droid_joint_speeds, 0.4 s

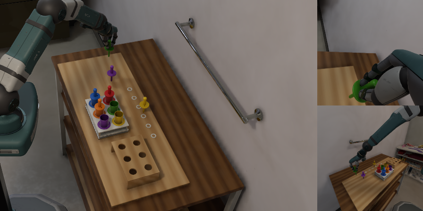R joints -57 50 83 9 0, 419 581 976, 0 1 -100, 55 84 1, 6, tips 15 35 124, 24 54 126, 6 56 126. Torso joints 724. Base. Camera 388 -1052 2302, 13 68 -72, 99 -8 10

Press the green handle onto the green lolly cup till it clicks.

[0.21, -0.51, 0.76, -0.26, 0.01, 1.00, 0.000, 0.000, 0.000, 0.000, 0.000, 0.000, 0.000, 0.000, 0.000, 0.000, 0.000, 0.000, 0.000]
